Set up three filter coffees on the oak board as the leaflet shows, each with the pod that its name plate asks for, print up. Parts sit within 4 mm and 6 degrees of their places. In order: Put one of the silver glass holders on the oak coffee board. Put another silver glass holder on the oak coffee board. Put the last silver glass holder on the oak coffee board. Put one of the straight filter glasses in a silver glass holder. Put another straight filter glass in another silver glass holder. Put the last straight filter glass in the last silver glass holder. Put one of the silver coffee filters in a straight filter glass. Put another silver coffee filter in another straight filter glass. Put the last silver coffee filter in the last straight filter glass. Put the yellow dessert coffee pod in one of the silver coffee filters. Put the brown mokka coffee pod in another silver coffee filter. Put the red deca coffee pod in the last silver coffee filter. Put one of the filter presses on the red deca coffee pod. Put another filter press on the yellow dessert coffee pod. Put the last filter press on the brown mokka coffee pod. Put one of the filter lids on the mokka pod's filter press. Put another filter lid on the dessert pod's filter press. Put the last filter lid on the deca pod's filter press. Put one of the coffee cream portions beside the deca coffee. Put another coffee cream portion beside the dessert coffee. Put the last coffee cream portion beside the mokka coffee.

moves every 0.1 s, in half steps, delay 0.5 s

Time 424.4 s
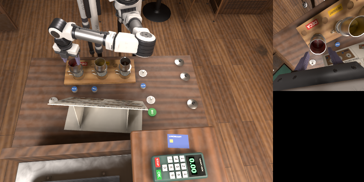C563 R426702388500600499598500482062e516647379

R413560439e410540488
R415564452e410540493
R424566459e419540498
R449558473
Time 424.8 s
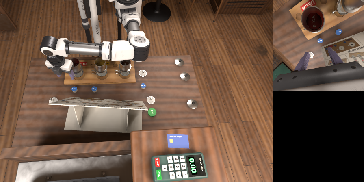C563 R418709365500600500598500482062e505654375

R473548487
R490528497
hold
hold
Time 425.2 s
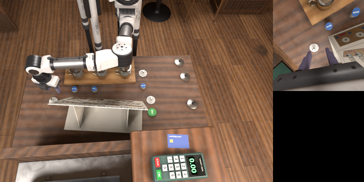C563 R401722353500600501598500482034e486663374

hold
R500512500
R500528500
R501540498
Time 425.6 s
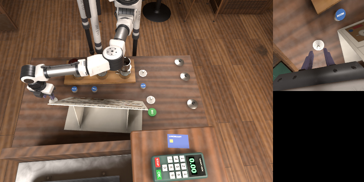C563 R396730350500600500598500482034e483667374

R501544498500500500488e497520498
R500538500e498514499
R500526500
R500512500
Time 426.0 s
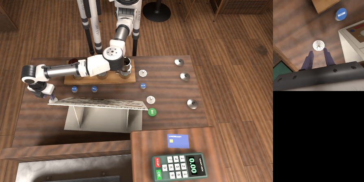C563 R396732350500600500598500482034e483667373

hold
hold
R500500500500500500487
hold
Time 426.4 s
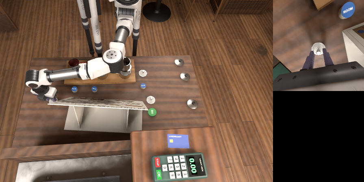C563 R396740350500600500598500482022e483671373

hold
hold
R500500500500500500496
hold
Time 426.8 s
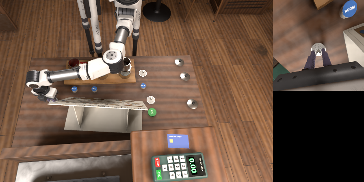C563 R396741350500600500598500482015e483672373

hold
R501474503
R501444510
R507414532e512450502
R511400557e520440505
R516396578e528438507
R522404591e530444508
R533410597503500499500e538446510
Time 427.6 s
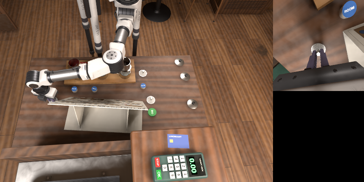C563 R396740351500600500598500482013e483671373

R547416596e546448512
R568424587e561452514
R586434579e578458517
R596450566e587472517
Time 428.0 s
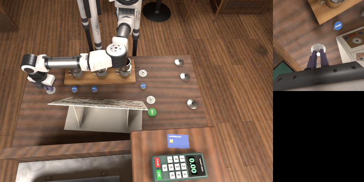C563 R398720361500600499598500482013e487660374

R593468555501500498500e584482518
R569496537e562496512
R539518520
R514520508
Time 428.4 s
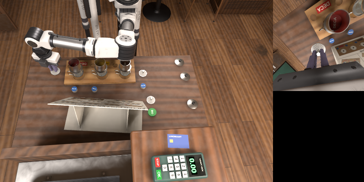C563 R407702380499600499598501482013e498649376

hold
hold
hold
R502510501
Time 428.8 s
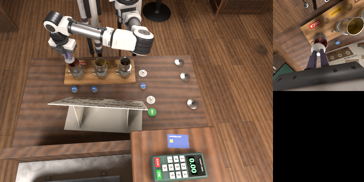C563 R426696392499600499598500482013e515645380

R503522502
R502534501
R500540500
R500540500
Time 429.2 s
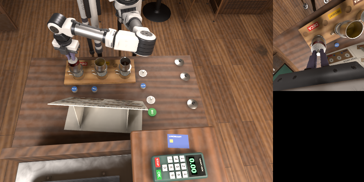C563 R427698392500600500598500482013e516646380

R501538498
R501530498
R500520500
R500510500
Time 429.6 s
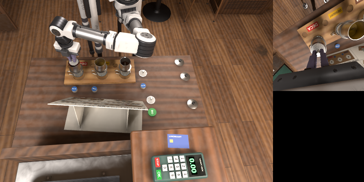C563 R427704392500600500598500482013e516649379

hold
hold
hold
R500500500500500500510
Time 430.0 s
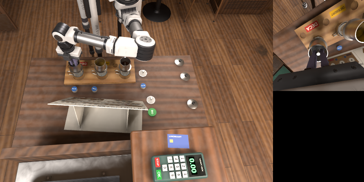C563 R427710392500600500598500482013e516652378

hold
hold
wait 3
R500486500e500486504
R500464500
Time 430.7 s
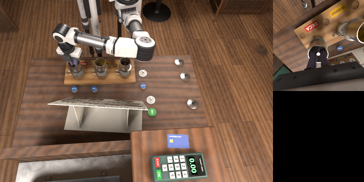C563 R427711392500600500598500482013e516652378

R504448500
R515446497
R539458488
R570476478
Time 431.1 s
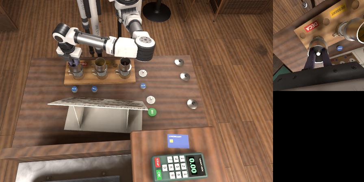C563 R427710392500600500598500482023e516651378

R596498469e592514532
R610514464501500498500e608524541
R617522460501500498511e610534549
R618528461e608540557
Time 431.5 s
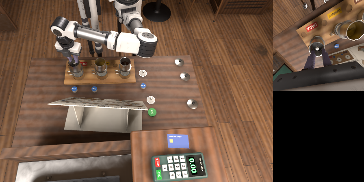C563 R431700391500600500598500482023e520648380

R618530461e602544563
R616532462e591540567
R616532462
R616532462
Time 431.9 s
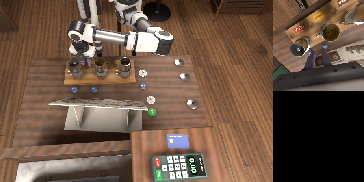C563 R449700385500600500598500482023e536651386

R617532463
R616532462e558532576
R616532462
R616532462
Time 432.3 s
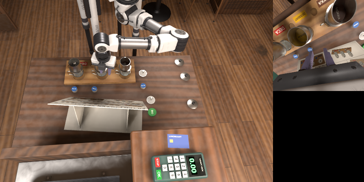C563 R474707377499600501598501482034e558660399

R617534463499498497500
R616534462e528524557
R610536464e521518549
R605538465e515518538
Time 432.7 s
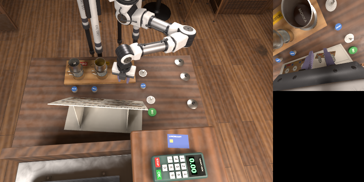C563 R501714369499600501598501482034e575670419

R582540473
R549540482
R521530491
hold
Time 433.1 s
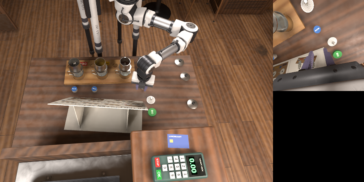C563 R522721362500600500598500482034e580675428

hold
R498500499
hold
hold
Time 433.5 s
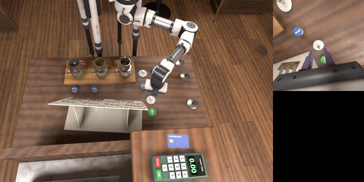C563 R537730357500600500598500482034e582680435

R496512500
R494528499
R494540499
R497546498500500500488e498518499
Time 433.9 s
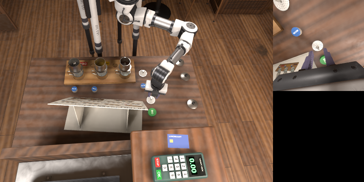C563 R537730357500600500598500482034e582680435

R498538499e498514499
R500526500e502510505
R500514500
hold
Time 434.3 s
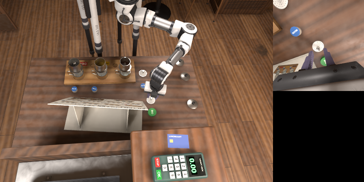C563 R536735357500600500598500482034e582683434

hold
R500500500500500500487
hold
hold
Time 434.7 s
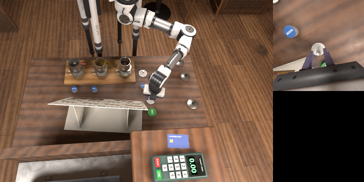C563 R536741357500600500598500482024e582685434

hold
hold
hold
R494480503
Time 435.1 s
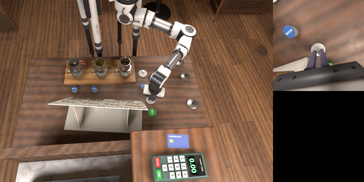C563 R536741357500600500598500482013e582685434

R486458508
R460442521
R435436534e498468487
R413432545e495462476
R401430549
R397432552e485456462
R394432553e481422461
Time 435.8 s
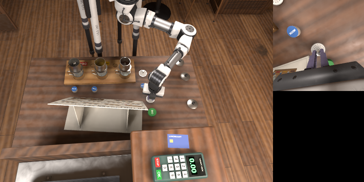C563 R535737357500600500598500482013e582684434

R393434554e472412456
R392434556e465430448
R393434554501502503500e456442443
R393434554
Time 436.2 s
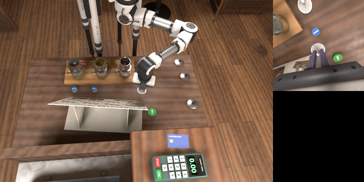C563 R516721367501600500598499482013e579674428

R392438556
R390444557
R397460552e424458432
R413478545e430470442
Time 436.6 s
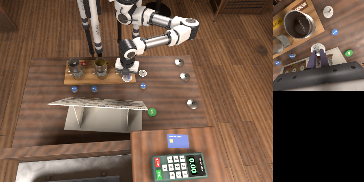C563 R494707378501600500598499482013e572658417

R442506529
R471526515
R491524504
R497510501
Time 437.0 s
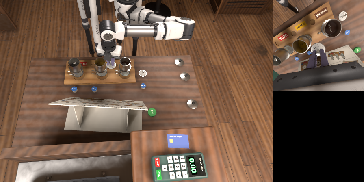C563 R472695390501600499598499482013e558647404

hold
hold
hold
hold
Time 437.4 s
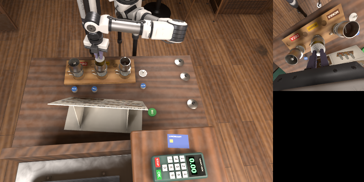C563 R462696395500600500598500482013e551645398

R501516498
R501534498
R501546498
R501548498
R500542500
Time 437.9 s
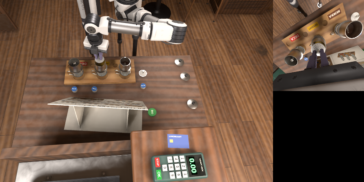C563 R462697395500600500598500482013e551646398

R500532500
R500518500
hold
hold
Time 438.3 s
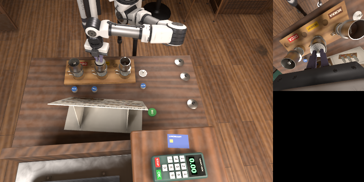C563 R462703395500600500598500482013e552648397

hold
R500498500500500500510
hold
R500500500
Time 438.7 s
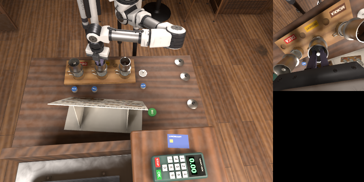C563 R462710395500600500598500482013e552651396

hold
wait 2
R500486500
R500460500
R509442496
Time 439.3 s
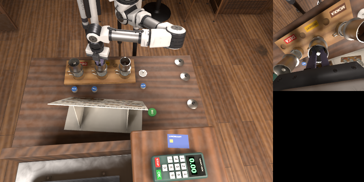C563 R462710395500600500598500482023e552651396

R525442493e519480527
R539458488
R551476483
R543490485
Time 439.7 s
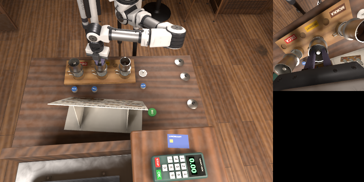C563 R462708395500600500598500482023e552651396

R522498494
R505500498
hold
hold
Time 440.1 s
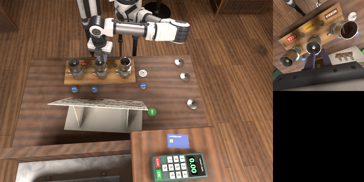C563 R467698393500600500598500482023e556648401

B499502500
B498508500
B496516500
B494525500
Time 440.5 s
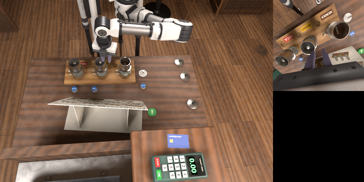C563 R472697392500600500598500482023e560650405

B492532500
B491537499
B491538499
B491537499
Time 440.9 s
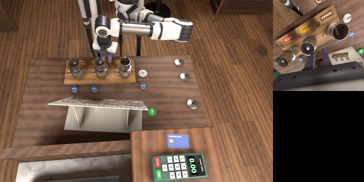C563 R473697393500600500598500482023e561650406

B492534500
B493529500
B494522500
B496513500
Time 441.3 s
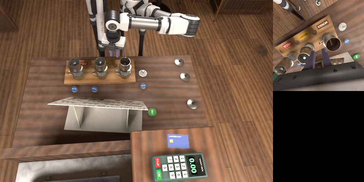C563 R483697403500600500598500482023e570650414

hold
hold
R519512490 B500500500
R546524484
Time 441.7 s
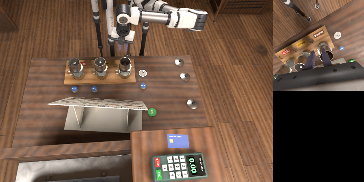C563 R494697413500600500598500482023e583650426

R575536478
R591548469
R596564465e558558572
R592576467501498498511
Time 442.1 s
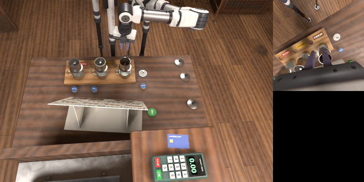C563 R496698413500600500598500481023e584651428

R574588475
R551594483
R527580490
R511558497
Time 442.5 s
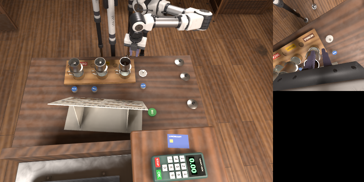C563 R513708407499600500598501482023e597662440

R503532499
hold
hold
hold
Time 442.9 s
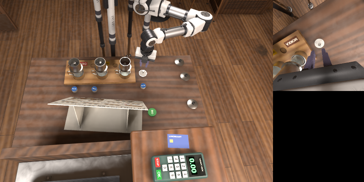C563 R525724404500600501598501482026e602672448

hold
hold
R498514499
R496528500498500499500
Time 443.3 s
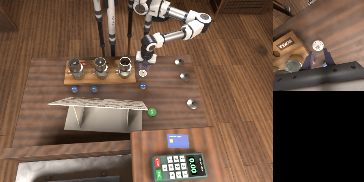C563 R525730404500600501598500482034e603676449

R496540500
R498544499500500500488e500516500
R501538498e502514504
R500526500e502510504
R500512500
hold
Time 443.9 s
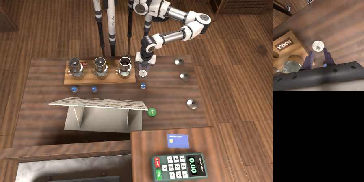C563 R524734404500600500598500482034e602679449

R500500500
hold
R500500500500500500487
hold
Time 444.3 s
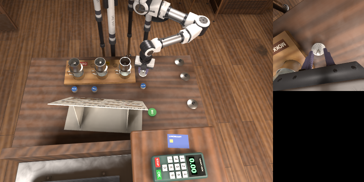C563 R524741404500600500598500482034e602681449

hold
hold
R500500500500500500496
R500500500500500500504
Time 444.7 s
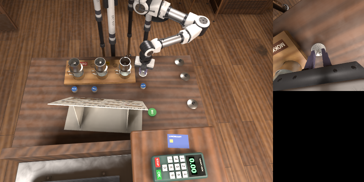C563 R524741404500600500598500482022e602681449

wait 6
R500476500
R499448502
R496416500
R489394499
R481380496500500500500e489432480
R470380497e478426469
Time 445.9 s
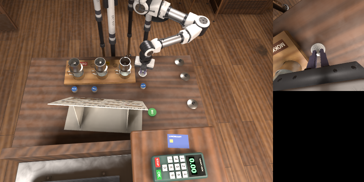C563 R524741404500600500598500482013e602681449

R454386492e467426456
R440396489e455418449
R421412485e442420440
R410432484e434432435
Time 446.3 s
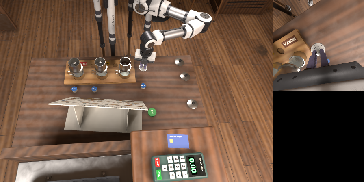C563 R523719403500600500598500482013e601670446

R415464484e436456438
R433492485e450478451
R459520491e474500469
R481534496499502502500e492510486
